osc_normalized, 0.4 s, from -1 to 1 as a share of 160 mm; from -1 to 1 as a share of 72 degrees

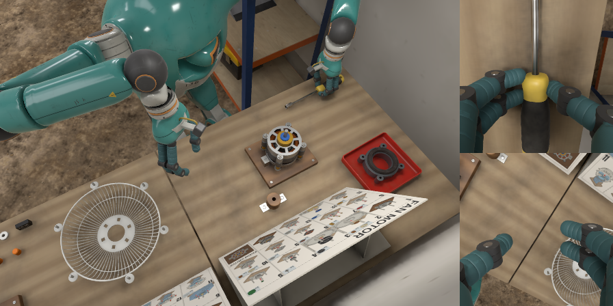R 438 -270 272, 27 -1 -96, 35 -93 10, 47, tips 0 -32 146, 12 31 146, -12 32 146. L 419 279 22, 0 -5 -100, -96 29 -1, 18, tips 0 17 144, 12 -18 146, -12 -18 146. Base. Camera 762 -419 930, -36 30 -88, 68 73 -3

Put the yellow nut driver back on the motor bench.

[0.000, 0.000, 0.000, 0.000, 0.000, 0.000, 0.25, 0.000, 0.000, 0.000, 0.000, 0.000, 0.000, 0.000, 0.000, 0.000, 0.000, 0.000, 0.000, 0.000, 0.000, 0.000, 0.91, 0.000, 0.189, 0.093, 0.000, -0.160, 0.073, 0.000, -0.162, 0.073, 0.000, 0.000, 0.000]
